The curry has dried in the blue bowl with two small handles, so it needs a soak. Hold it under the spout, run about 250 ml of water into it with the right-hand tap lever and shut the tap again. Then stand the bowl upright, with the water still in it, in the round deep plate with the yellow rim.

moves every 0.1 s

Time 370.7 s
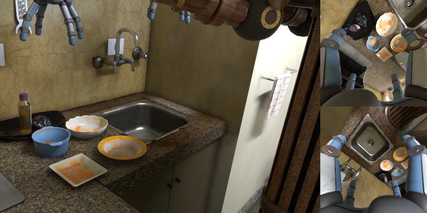C520 R507511584500600501436501423196t500390679i609500679m500609679r391500679e538469488 L406534508500600500564500577195t500610679i610500679m500390679r390500679e452478415

R502499500 L502499500
Ri503500499r497500499
Ri513500494r487500494
Ri523500489r477500489
Ri530500482r470500482
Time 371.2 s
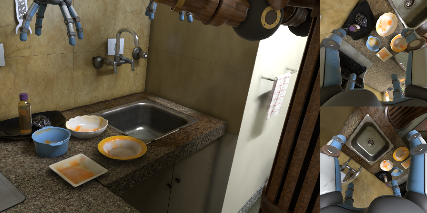C520 R507511584501600501436501423196t500390679i627500671m500609679r373500671e538469488 L406535508500600500564500577195t500610679i610500679m500390679r390500679e452478415

Ri521500487r479500487
Ri514500489r486500489
Ri506500495r494500495
hold
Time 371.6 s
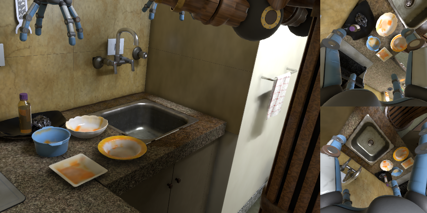C520 R507511584501600501436501423196t500390679i645500658m500609679r355500658e538469488 L406535508500600500564500577195t500610679i610500679m500390679r390500679e452478415

Li499500500m500501500r501500500
R502503502501500502500t500506500m500494500e501497500 L502502499500502500500t500494500i494500500m500506500r506500500
R501508505502500504500t500512500m500489500e504491497 L502507497500504500500t500489500i489500500m500511500r511500500
R499517510505499507500t500511500m500489500e503496495 L503516494500508500500t500495501i493500502m500507502r507500502
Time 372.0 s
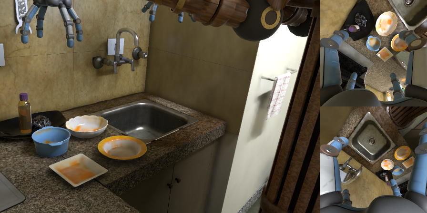C520 R507514586496600502436499423181t500400679i646500658m500600679r354500658e539467487 L406537507501600500567500574182t500601679i601500679m500399679r399500679e452479415

R497528516508499510500t500509500m500489500e500510492 L503525490500513501500t500501500i500500499m500500499r500500499
R496535521510500513500t500506500m500489500e497522492 L502532488500516501500t500500499i498500499m500502499r502500499
R495539524511500515500t500505500m500489500 L502534488500518500500t500498499m500502499
R495540525512499516500t500505500m500489500 L503534489500518500500t500497500i499500500m500501500r501500500
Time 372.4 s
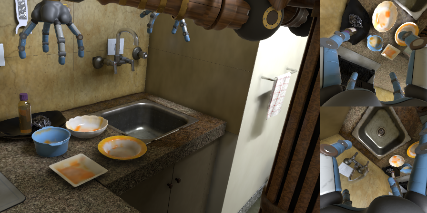C520 R503530595476596515438497422159t500408679i646500658m500587679r354500658e538473484 L407552502500600500584500555180t500601679i599500679m500401679r401500679e452487409

R495540525512499516500t500507500m500489500 L503534488500517500500t500491502i487500502m500513502r513500502e501520489
R496540525512499516500t500508500m500489500 L503533488500517500500t500498500i500500501m500501500r500500501
R496540525512500516500t500508500m500489500 L503533488500517500500t500496501i494500501m500506501r506500501
R496540525512500516500t500508500m500489500 L503534489500517500500t500503499i506500499m500494499r494500499
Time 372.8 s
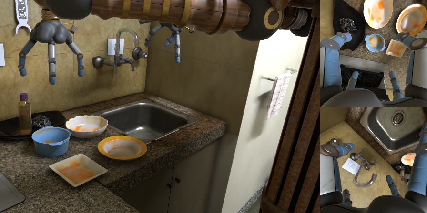C520 R498547606454584529440494420136t500418679i646500658m500573679r354500658e537486482 L408567497500600500595500530170t500596680i594500680m500407680r406500680e453496404

R495541525512500516500t500508500m500488500e495550504 L502534488500517500500e503520491
R495540524511500515500t500508500m500488500 L502534488500517500500
R496538523511499514500t500508500m500488500 L503534488500517500500
R499531520509499512500t500509500m500488500 L503535488500517501500e504519491
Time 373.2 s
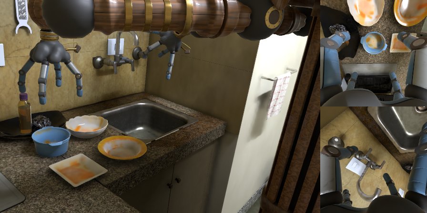C520 R494563617437567539442494418111t500429679i646500658m500559679r354500658e535507485 L408583492500600500600500504177t500599679i598500679m500402679r402500679e455505399

R500520513506500509500t500511500m500487500 L503537488500517501500e504517492
R501510506503500505500t500512500m500487500 L503541489500516500500e504521495
R501503502502500502500t500512500m500487500 L502545489500514500500e504525498
Rt500513500m500487500 L502545492500511500500e504526500
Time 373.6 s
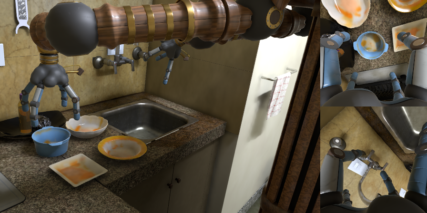C520 R494567619433562541443493418084t500442679i646500658m500545679r354500658e536516487 L409599488500600500599500483177t500599679i598500679m500402679r402500679e457513396

R501500500t500513499m500487499 L502542495500507500500e503523503
Rt500513499m500492499 L502532498500503501500
Rt500513500m500494500 L502520500500501501500
Rt500511500m500496500 L502509500
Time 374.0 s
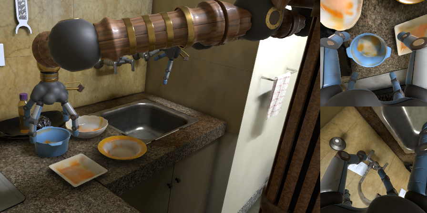C520 R493567619433561542443493418052t500461679i646500658m500533679r354500658e536516487 L409615486500600500597500476177t500599679i598500679m500402679r402500679e458521397

Rt500511500
Rt500504498i499500501m500491497r502500501
Rt500501500i500500499m500499500r500500499
Rt500502500i499500500m500498499r499500499
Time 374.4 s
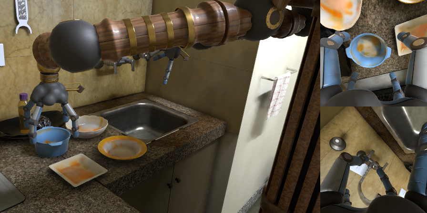C520 R494567619433561542443493418041t500467678i645500658m500527678r355500658e536516487 L409615486500600500597500476177t500599679i598500679m500402679r402500679e459522397

Rt500509497i496500503m500491495r503500503
Rt500501501i501500499m500502501r499500500
R503499500t500501500i501500500m500499500r500500501 L503498500
Rt500497502i503500498m500506503r498500498 L503497500
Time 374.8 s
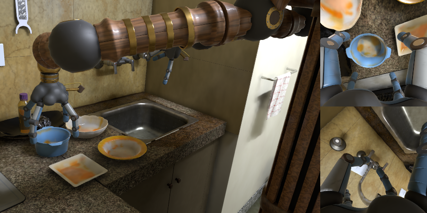C520 R494567619433561542443493418035t500471678i646500658m500526677r354500658e536516487 L409615486500600500597500476177t500599679i598500679m500402679r402500679e459521397

R503499500m500504502
hold
Rr496500496
L502500501
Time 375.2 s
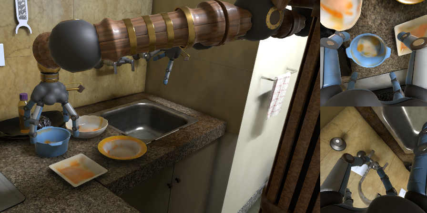C520 R494567619433561542443493418040t500470679i646500657m500529679r357500660e536516487 L409615486500600500597500476177t500599679i598500679m500402679r402500679e459521397

L502505502
L503512502500499500500
L503520501
L503525501500499500500e501513508
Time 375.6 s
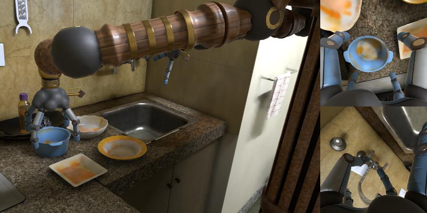C520 R494567619433561542443493418040t500470679i646500657m500529679r357500660e536516487 L410622487500600500597500477177t500599679i598500679m500402679r402500679e459525398

L502522501
L502515500
L502507500
hold
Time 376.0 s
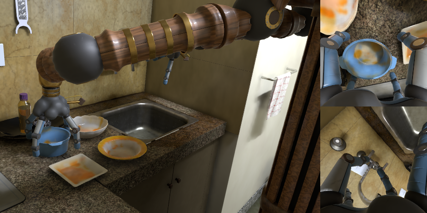C520 R494567619433561542443493418040t500470679i646500657m500529679r357500660e536516487 L410628487500600500597500477177t500599679i598500679m500402679r402500679e459528400

hold
hold
Lt500492501i494500501m500506501r506500501
Lt500483503i492500501m500509501r511500502
Lt500483503i492500501r511500502
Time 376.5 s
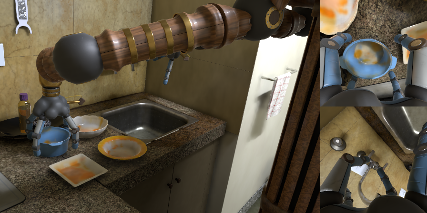C520 R494567619433561542443493418040t500470679i646500657m500529679r357500660e536516487 L410628487500600500597500477158t500586681i592500680m500408680r409500681e459528400

Lt500483502i494500500m500507500r511500501
Lt500483501i495500500m500506500r511500501
Lt500483500i495500500m500505500r511500501
Lt500483500i495500500m500505500r511500501
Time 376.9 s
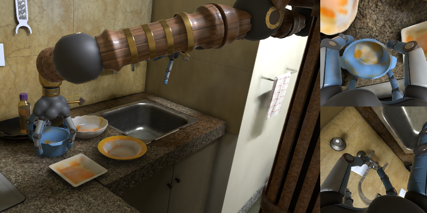C520 R494567619433561542443493418040t500470679i646500657m500529679r357500660e536516487 L410628487500600500597500477130t500564682i586500680m500415680r422500682e459528400

Lt500487498m500504499r511500500
Lt500491498i496500499m500504499r511500500
Lt500493497i497500499m500503499r511500499
Lt500492497i497500499m500504499r511500499
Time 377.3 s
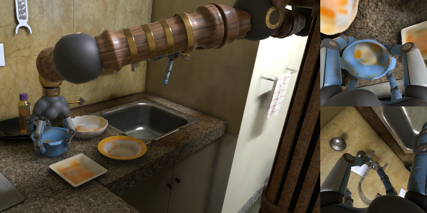C520 R494567619433561542443493418040t500470679i646500657m500529679r357500660e536516487 L410628487500600500597500477117t500554680i582500679m500417679r434500682e459528400

Lt500490497m500507500r511500499
Lt500489496m500510500r511500498
L502493500t500488495r509500498
L502484500t500488496r507500498
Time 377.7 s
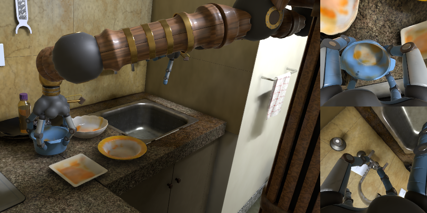C520 R494567619433561542443493418040t500470679i646500657m500529679r357500660e536516487 L410626487500600500597500477114t500549678i580500679m500415678r445500680e459528399

L501472500r510500498
L502462501e496481497
L505458505e494477501
L507460509e494480505
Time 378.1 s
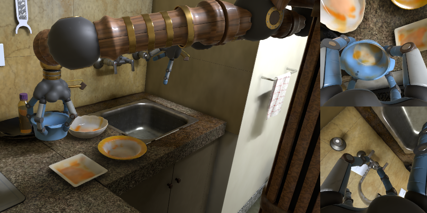C520 R494567619433561542443493418040t500470679i646500657m500529679r357500660e536516487 L411610489500600500597500477114t500549678i580500679m501415678r447499680e458520397

L507471510t500502502i499500500m498509501r506501498
L506483508t500503503r509502498
L504492505t500503503i498500500m496509501r511502497
Lt500500501i496500501m496510501r511499498
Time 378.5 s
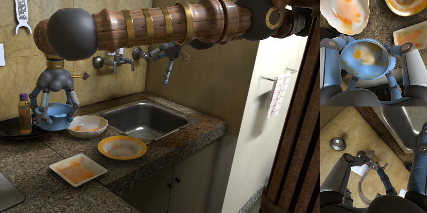C520 R494567619433561542443493418040t500470679i646500657m500529679r357500660e536516487 L412604492500600500597500478115t500553681i582500679m499418679r450504679e457516399

Lt500497499i493499501m496510501r510495498
Lt500495497i490499501m498511501r509492498
hold
Lt500498499i497500500m502502500r500496500
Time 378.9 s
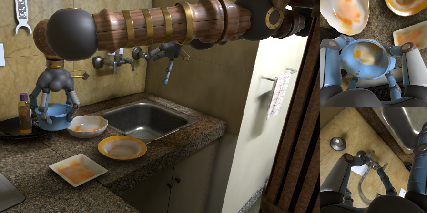C520 R494567619433561542443493418040t500470679i646500657m500529679r357500660e536516487 L412604492500600500597500477113t500551679i582500679m499418679r450502679e457516399

L504499502t500497498i495501499m503504499r501494499
L507499507500502501500t500496498m504505500r502492499
L512500517501505501500t500495498i493501500m503508500r504493499
L519501527501507500500i490500500m502510500r505496498e495504520
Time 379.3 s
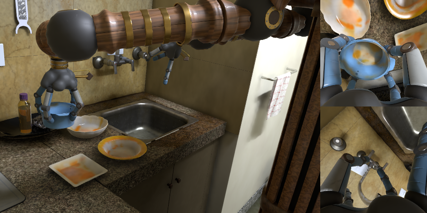C520 R494567619433561542443493418040t500470679i646500657m500529679r357500660e536516487 L415605495500600500597501474113t500550678i582501678m502417678r449496679e456517401

L525502536501509500500i490499501m499511500r506500498e494503525
L528502541502511501500e494505529
L529502543503511500500e495507531
L530502544503511500500e496508532
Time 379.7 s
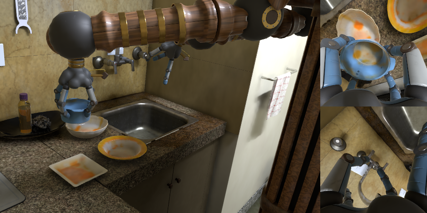C520 R494567620433561542443493418040t500470679i646500657m500529679r357500660e536516487 L426606516500600503591502458113t500550678i582500679m501418678r449497679e453518412

R500501501 L530502543502511501500e496506536
R496503504 L530503543502512501500e497506537
R491507508 L529503544502512500500e499507537
R486512511 L529503544503511500500e500507538
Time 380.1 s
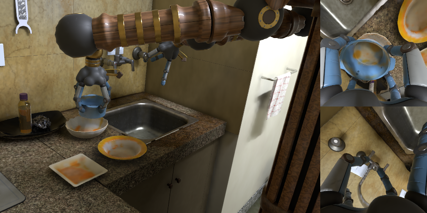C520 R490570622433562542443493418040t500470679i646500657m500529679r357500660e535517488 L438608536500600506582503442113t500550678i582500679m500418678r449497679e451520427

R482515513 L530503544503511500500e501505538
R481515514 L530503543502511500500
R481515514 L530502543502512501500
R482515514 L530502543503512501500e506505539
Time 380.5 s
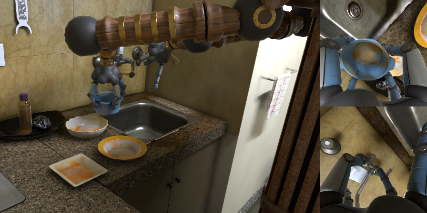C520 R481577628433562541443493418040t500470679i646500657m500529679r357500660e534521494 L449610556501600508570506429113t500550678i582500679m500418678r449497679e451523445

R482515513 L530502543503511500500e508505541
R482515513 L529502543503509500500e510506540
R483514512 L528503541503508500500e511506538
R488511509 L526502537503506500500e511506534
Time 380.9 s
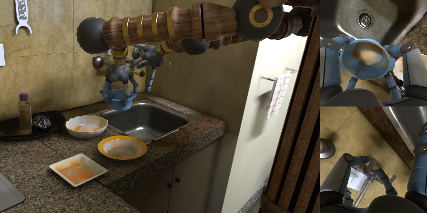C520 R472584633433562541443493418040t500470679i646500657m500529679r357500660e533524500 L460612575502599512560508420113t500550678i582500679m500418678r449497679e454524462

R491508506 L524501534504504500500e511506530
R492506506 L522500532504502500500e511505526
R494506506 L519500526503501500500
R495506505 L514501518503500500500
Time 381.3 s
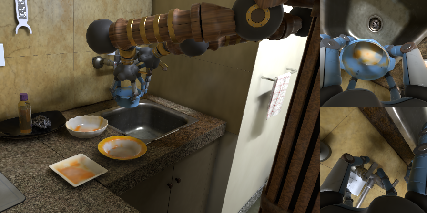C520 R469587635433562542443493418040t500470679i646500657m500529679r357500660e532525504 L468612588503599516557511419113t500550678i582500679m500418678r449497679e458526474

R496504503 L508500510
L504499504
hold
hold
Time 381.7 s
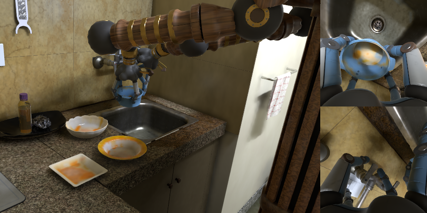C520 R467588636433562542443493418040t500470679i646500657m500529679r357500660e532526505 L469612590503598517558512419113t500550678i582500679m500418678r449497679e459527475

hold
hold
hold
L501500499
hold
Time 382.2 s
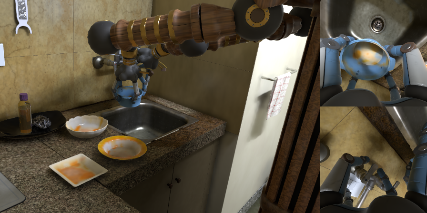C520 R467588636433562542443493418040t500470679i646500657m500529679r357500660e532526505 L469613590503598517558512419113t500550678i582500679m500418678r449497679e459527475

R502499500
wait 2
Rt500506501i503500497m500495500r496500497
hold
Rt500506501i503500497m500495500r497500497
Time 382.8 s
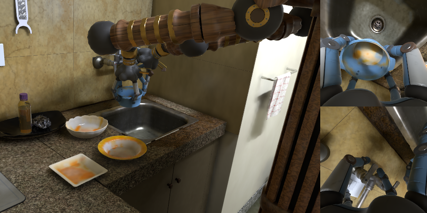C520 R467588636433561542443493418032t500475680i647500657m500526679r355500658e532526505 L469613590503598517558512419113t500550678i582500679m500418678r449497679e459527475

Rt500507500i503500497m500495500r497500497
Rt500507500i503500497m500495500r497500496
Rt500507500i503500497m500495500
Rt500507499i503500496m500495500r500500499
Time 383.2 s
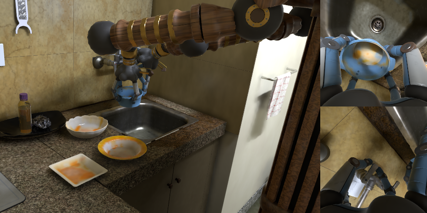C520 R467588636433561542443493418019t500483680i649500655m500521679r353500656e532526505 L469613590503598517558512419113t500550678i582500679m500418678r449497679e459527475

Ri503500496m500495500r503500502
Ri503500496m500495500r503500502
Rt500502499i504500496m500495499r503500502
Rt500503498i504500496m500496499r503500502
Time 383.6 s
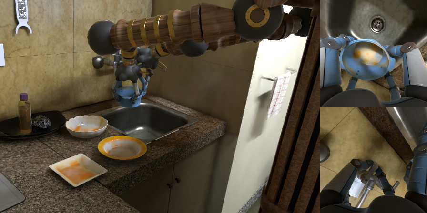C520 R468588636433561542443493418010t500487679i648500656m500516680r357500659e532526505 L469613590503598517558512419113t500550678i582500679m500418678r449497679e459527475

Rr503500502
Rt500503498i503500496
Rm500499500
R503498501501499499500t500503499
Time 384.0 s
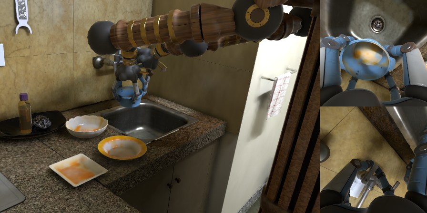C520 R467588636433562542443493418005t500488678i649500654m500513679r360500661e532526505 L469613590503598517558512419113t500550678i582500679m500418678r449497679e459527475

R505498504504496497500t500502500i504500496
R507498505507494496500i504500496
R508498506508493495500t500499501
R508497506507493495500t500498501i503500496m501497499
